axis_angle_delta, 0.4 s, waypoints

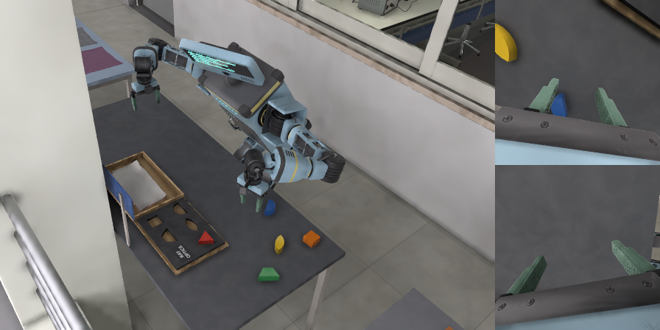R 410 -330 923, 1 1 -100, -100 0 -1, 110. L 409 460 897, 1 1 -100, 23 -97 -1, 62. Base. Camera 1268 1388 2153, -51 -57 -64, -78 62 6

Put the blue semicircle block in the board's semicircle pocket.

right position: 0.0 0.0 0.0; rotation: -0.72 -0.69 0.05 0.1; gripper: 11.0
left position: -10.8 0.4 -1.3; rotation: -0.01 0.01 1.00 21.0
base: 0.0 0.0 0.0
